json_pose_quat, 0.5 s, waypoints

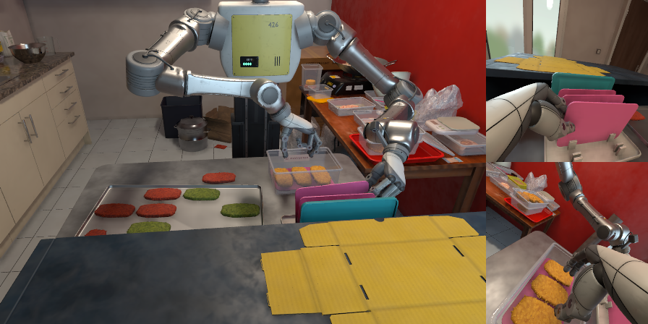R 466 88 113, 0 1 -100, -5 100 1, 65, tips 12 11 134, 26 91 135, 7 92 136, -11 43 69. L 698 217 93, 15 -70 -70, -99 -9 -12, 0, tips 17 -44 134, 26 -59 135, 7 -58 135, -11 -44 71. Base. Camera 1420 -132 614, -87 4 -48, 5 100 -1
{"right": {"position": [0.466, 0.088, 0.113], "rotation": [0.001, -0.023, 1.000, 0.006], "gripper": 0.065, "thumb": [0.012, 0.011, 0.134], "index": [0.026, 0.091, 0.135], "middle": [0.007, 0.092, 0.136], "ring": [-0.011, 0.043, 0.069]}, "left": {"position": [0.698, 0.217, 0.093], "rotation": [0.219, 0.665, -0.637, 0.323], "gripper": 0.000, "thumb": [0.017, -0.044, 0.134], "index": [0.026, -0.059, 0.135], "middle": [0.007, -0.058, 0.135], "ring": [-0.011, -0.044, 0.071]}, "base": [0.000, 0.000, 0.000]}

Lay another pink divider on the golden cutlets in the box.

{"right": {"position": [0.465, 0.084, 0.125], "rotation": [-0.001, -0.023, 1.000, 0.003], "middle": [0.007, 0.091, 0.136], "ring": [-0.011, 0.043, 0.071]}, "left": {"position": [0.693, 0.219, 0.167], "thumb": [0.023, -0.084, 0.112], "index": [0.021, -0.040, 0.126], "middle": [0.005, -0.037, 0.124], "ring": [-0.011, -0.044, 0.064]}}
